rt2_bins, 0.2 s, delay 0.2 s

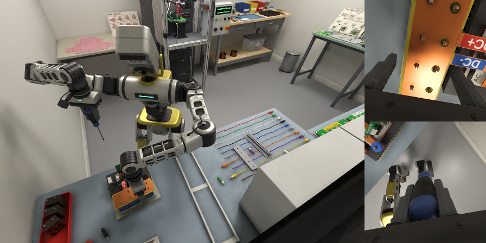R 299 -180 298, 0 0 -100, 3 -100 0, 29. L 486 51 80, 0 -1 -100, -80 -60 0, 86. Base. Camera 795 281 807, -72 -10 -69, -15 99 0

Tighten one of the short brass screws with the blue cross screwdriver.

0 128 128 128 128 128 128 254 132 122 142 128 128 128 56 128 128 128
